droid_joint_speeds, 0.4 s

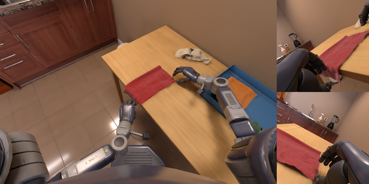R joints 68 40 -78 62 116 -49 -81, 562 -240 899, 31 48 -82, 68 49 54, 29, tips 15 25 125, 21 69 125, 4 69 125, -13 70 121, -28 71 109. L joints -50 -25 -6 102 -78 -46 100, 363 21 881, 54 -19 -82, -84 -2 -54, 29, tips 15 -25 124, 21 -69 126, 4 -69 125, -12 -70 122, -28 -71 109. Torso joints 676. Base. Head 0 60. Camera 99 -1 1521, 50 0 -87, 0 -100 0

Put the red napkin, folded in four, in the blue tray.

[0.58, 0.07, -0.45, 0.68, -0.35, 0.30, 0.58, 0.63, 0.000, -0.007, 0.000, 0.000, 0.004, 0.000, 0.000, 0.005, 0.000, 0.000, 0.005, 0.000, 0.000, 0.007, 0.000, -0.08, -0.32, 0.08, 0.25, -0.13, 0.17, 0.02, 0.63, 0.000, 0.007, 0.000, 0.000, -0.003, 0.000, 0.000, -0.009, 0.000, 0.000, -0.009, 0.000, 0.000, -0.007, 0.000, 0.001, 0.000, 0.000, 0.000, 0.00, 0.00]
